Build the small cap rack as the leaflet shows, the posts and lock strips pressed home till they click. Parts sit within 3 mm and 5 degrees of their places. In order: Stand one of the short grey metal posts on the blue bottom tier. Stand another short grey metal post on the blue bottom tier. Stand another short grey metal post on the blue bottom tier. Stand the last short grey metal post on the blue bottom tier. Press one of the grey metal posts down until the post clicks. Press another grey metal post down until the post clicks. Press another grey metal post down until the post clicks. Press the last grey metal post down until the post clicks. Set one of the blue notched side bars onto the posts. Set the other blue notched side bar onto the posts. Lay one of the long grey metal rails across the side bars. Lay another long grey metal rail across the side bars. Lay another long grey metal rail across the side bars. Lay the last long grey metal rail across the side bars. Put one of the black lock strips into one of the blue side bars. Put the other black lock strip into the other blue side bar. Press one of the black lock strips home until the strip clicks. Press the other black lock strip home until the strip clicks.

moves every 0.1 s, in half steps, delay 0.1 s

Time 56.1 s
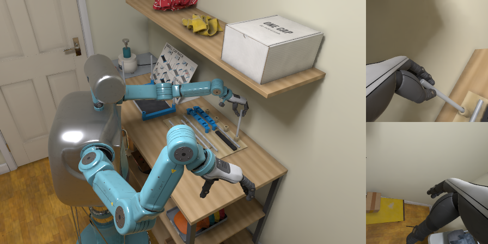C538 R534652368509600500600491498096t515488623i521606624m504606625e474669362 L588730563523597503403524489007t515466625i524444626m506444625e483702568

Lt501488496i499505497m500503497
Lt502482494i498507497m499505496
hold
L500498500t502485495i498508497m499507497
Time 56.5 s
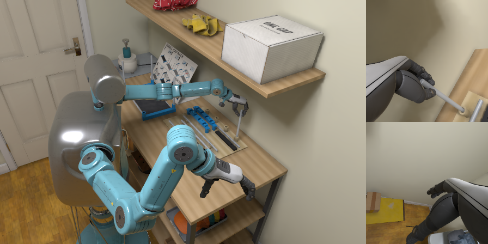C538 R535652368509600500600491498096t515488623i521606624m504606625e474669362 L588730563523597503403524489004t515464624i524444625m506444625e483702568

L500490500
L500480500
L500466500t502485495i498509497
L500458500t502485494
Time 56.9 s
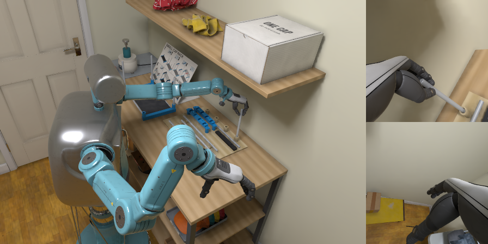C538 R535652368509600500600491498096t515488623i521606624m504606625e474669362 L588727563523597502403524489003t515463624i524444625m506445624e483700568

L500460500t502484494
L500472500i498510496m500507497
L500486500
hold
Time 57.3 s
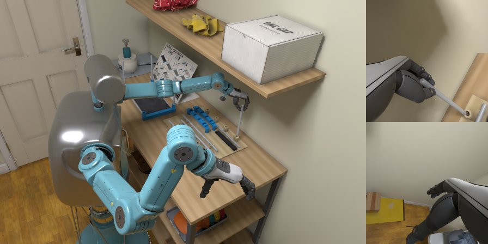C538 R534652368509600500600491498096t515488623i521606624m504606625e474669362 L588720563523597503403524489003t515463624i524444625m506445624e484697568

hold
L484484507500504500500
L462468519500508500500
L435464532500508500500
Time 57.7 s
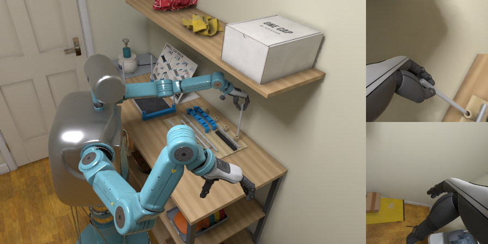C538 R535652368509600500600491498096t515488623i521606624m504606625e474669362 L586717564524597502403524491003t515463624i524444625m506445625e482698573

L415470536501510502500
L403476538499510503500
L400478537499510503500
L397482534499508503500e427512574
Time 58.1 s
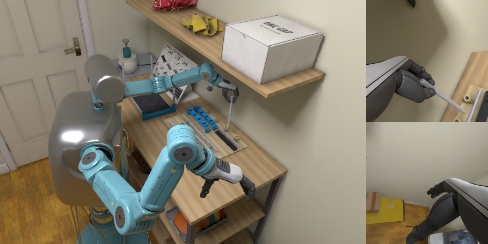C538 R535652368509600500600491498096t515488623i521606624m504606625e474669362 L571712571524597501403524497003t515463624i524444625m506445625e473702586

L397484532499508503500e424506569
L397484532499510503500e422502563
L398484529499510503500
L398484529499510503500
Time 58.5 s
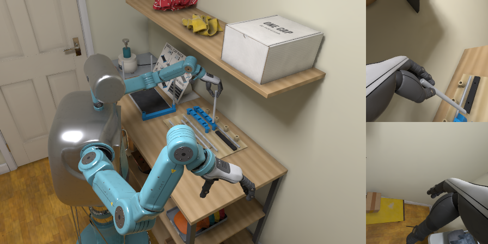C538 R534652368509600500600491498096t515488623i521606624m504606625e474669362 L547708578523597499403523504003t515463624i524444625m506445625e453704604

R500500500 L395484528499510503500
L395484528499510503500
L395486526499512503500
L395486526499514503500
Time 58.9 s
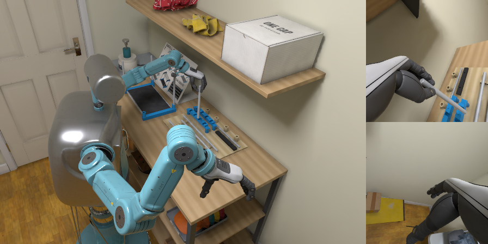C538 R534652368509600500600491498096t515488623i521606624m504606625e474669362 L525705584522597497403522510003t515463624i524444625m506445624e432701613

L397486527499514503500
L401486524501514502500e347380508
L404486521501514502500e347364483
L401486524498514501500e364392462
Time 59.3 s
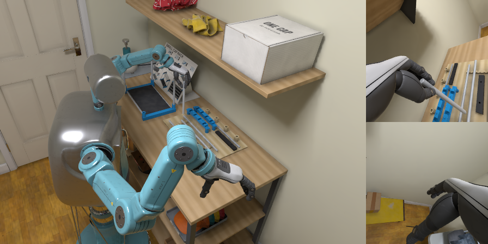C538 R535652369509600500600491498096t515488623i521606624m504606625e474669362 L504702589521598496404521521003t515463624i524444625m506446624e402679615

L398488529496516499500
L397490534497518499500
L397494534498520501500
L397498534499522503500
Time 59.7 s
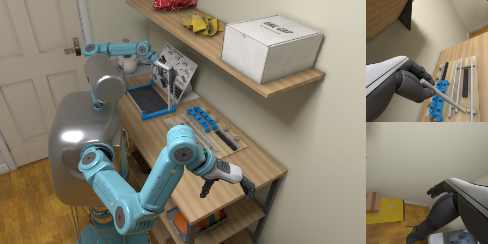C538 R534652368509600500600491498096t515488623i521606624m504606625e474669362 L482700595520598493408522532003t515463624i524444625m506446624e379671606

L398502535499524503500
L402510541500528500500
L405520544500532500500
L417536542499532503500
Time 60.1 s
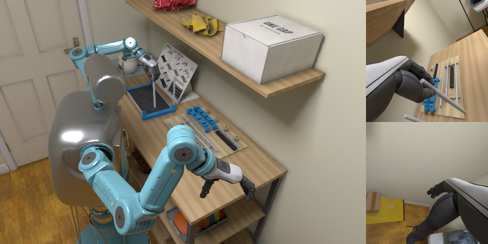C538 R534652368509600500600491498096t515488623i521606624m504606625e474669362 L464701601519598489414522545003t515463624i524444625m506446624e369674600

L432550537499532503500
L456558527501528502500
L478556516501520502500
L492536507501512502500
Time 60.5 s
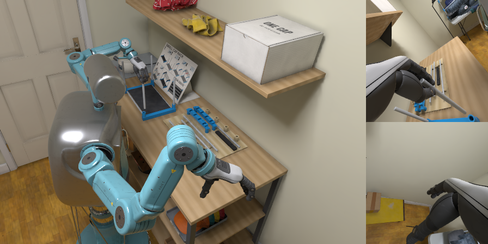C538 R534652368509600500600491498096t515488623i521606624m504606625e474669362 L450710608516598485426522563003t515463624i524444625m506446624e366680599

hold
L500502500
hold
hold
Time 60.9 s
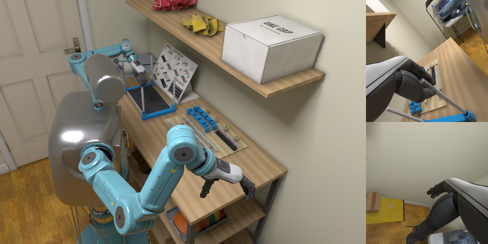C538 R535652368509600500600491498096t515488623i521606624m504606625e474669362 L448715609514598484429521567003t515463624i524444625m506446624e366681600

L501504502
L501508502
L503510501
L503512501
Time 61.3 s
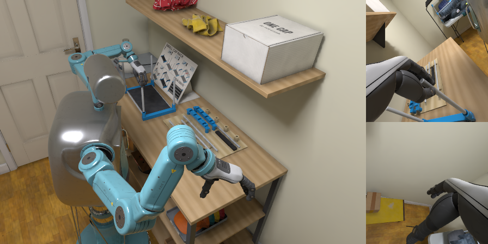C538 R535652368509600500600491498096t515488623i521606624m504606625e474669362 L449716609514598484429521567003t515463624i524444625m506446624e367681600

L500512500
L500510500
L500508500
L500506500
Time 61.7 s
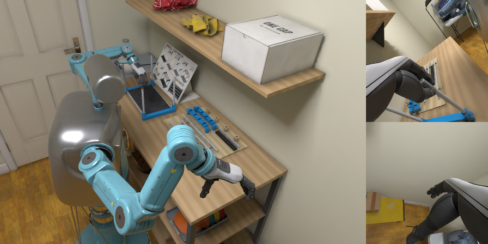C538 R535652368509600500600491498096t515488623i521606624m504606625e474669362 L449718609514598484429521567003t515463624i524444625m506446624e367681600

hold
hold
L500500500
hold
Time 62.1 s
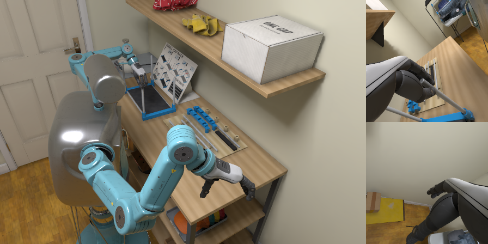C538 R535652368509600500600491498096t515488623i521606624m504606625e474669362 L449719609514598484429521567003t515463624i524444625m506446624e366682600

hold
L500504500
L500510500
L500518500t501485494i497511496m500505497
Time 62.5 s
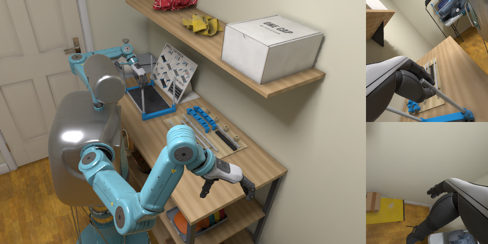C538 R535652368509600500600491498096t515488623i521606624m504606625e474669362 L449720609514598485429521567003t515463624i524444625m506446624e366682600

L500522500
L500520500
L500514500t501488496i499508497m500504498
L500508500t501496499i500503499m500502500
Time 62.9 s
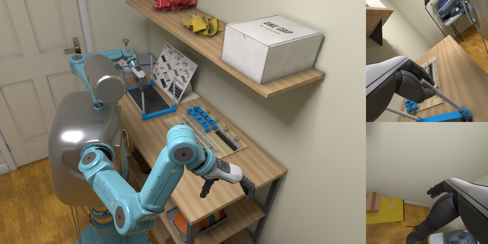C538 R535652368509600500600491498096t515488623i521606624m504606625e474669362 L449724609514598484429521567003t514463624i524445625m506445624e366682600

Lt500501500i500499500m500499500
L500500500i499498500m500499500
Lt500501500i499498500m500498500
Lt500502500i500498500m500498500
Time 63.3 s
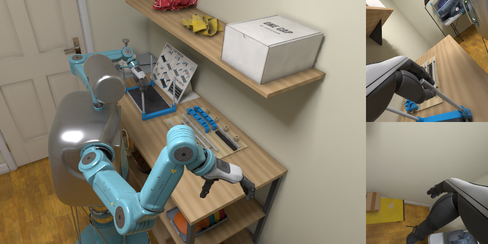C538 R535652368509600500600491498096t515488623i521606624m504606625e474669362 L449724609514598485429521567007t514465624i524442626m506443625e366682600

Lt500506500i500493500m500493500
Lt501510500i500488499m500488500
Lt501508500i500491499m500490500
Lt501504500i500495500m500495500
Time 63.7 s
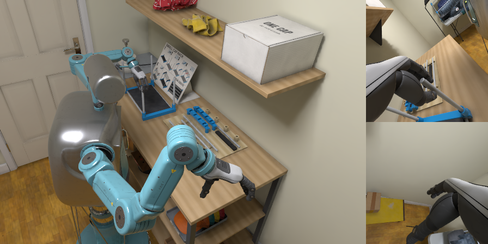C538 R535652368509600500600491498096t515488623i521606624m504606625e474669362 L449724609514598484429521567023t515472624i524434625m506435625e366682600

hold
hold
Li500501500
hold
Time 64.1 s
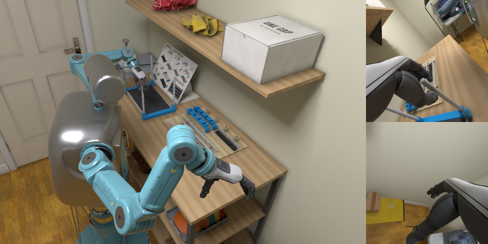C538 R535652368509600500600491498096t515488623i521606624m504606625e474669362 L449724609514598484429521567028t515475624i524431625m506432625e366682600

hold
L500478500
L500454500
L500442500
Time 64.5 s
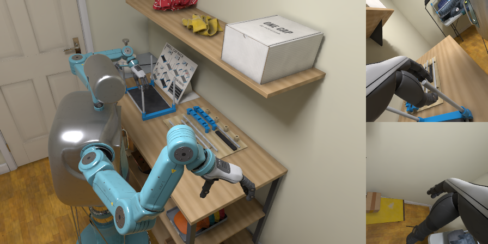C538 R535652368509600500600491498096t515488623i521606624m504606625e474669362 L449721609514598485429521567028t515475624i524432625m506432625e366682600

L500442500
L498448501496500499500
L496458501491500499500
L492482502486502496500
